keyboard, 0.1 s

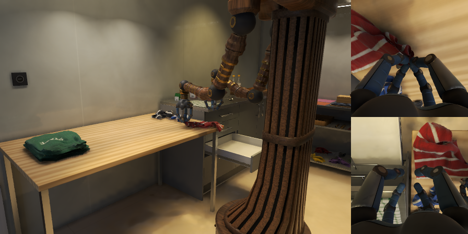R 320 388 2061, -3 100 3, -100 -3 -1, 45, tips 0 -33 179, 32 0 179, 0 32 179, -32 0 179. L 69 467 1919, 0 100 0, -28 0 -96, 5, tips 0 11 176, 14 -1 175, 0 -13 176, -10 3 175. Base. Camera 1319, 0 22 98, 100 0 0

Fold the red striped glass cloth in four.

R> a5 f4 s2 index 2 0 0 middle 0 1 0 ring -1 0 0 L> a4 s4 q2 x5
